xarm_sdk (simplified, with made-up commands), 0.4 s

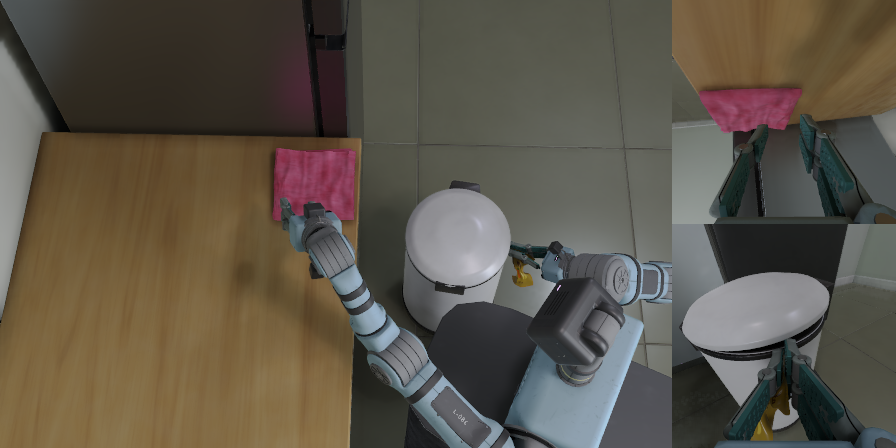R 232 -446 366, 92 -8 -38, -10 -99 -5, 1. L 587 -44 995, 57 -49 -65, 76 62 20, 40. Camera 109 625 2555, 23 -39 -89, -89 -45 -4
right.set_servo_cartesian([231.9, -445.9, 366.2, -173.1, -67.7, -12.2])
right.set_gripper_position(9)
left.set_servo_cartesian([587.3, -44.5, 995.4, 162.7, 46.8, 116.1])
left.set_gripper_position(283)

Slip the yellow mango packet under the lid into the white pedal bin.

right.set_servo_cartesian([238.6, -432.7, 395.1, -128.7, -72.7, -63.7])
right.set_gripper_position(0)
left.set_servo_cartesian([587.3, -43.8, 995.5, 162.7, 46.9, 116.2])
